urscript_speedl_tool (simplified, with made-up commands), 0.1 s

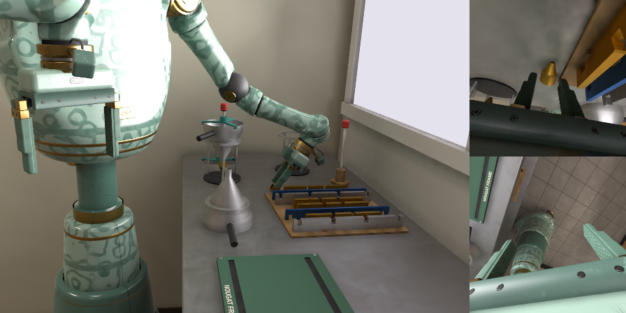R -221 166 550, 0 100 0, -67 0 -74, 110. L 152 436 1226, -54 84 -6, 11 0 -99, 35. Base. Camera 473, 1 28 96, 100 -3 0

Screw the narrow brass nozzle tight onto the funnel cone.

right: speedl(in_tool([0.000, 0.000, 0.000, 0.00, 0.00, 0.00]), a=5)
right: rq_move(0)
left: speedl(in_tool([-0.004, 0.001, 0.048, 0.00, 0.00, 0.00]), a=5)
left: rq_move(173)
set_base([0.000, 0.000, 0.00])
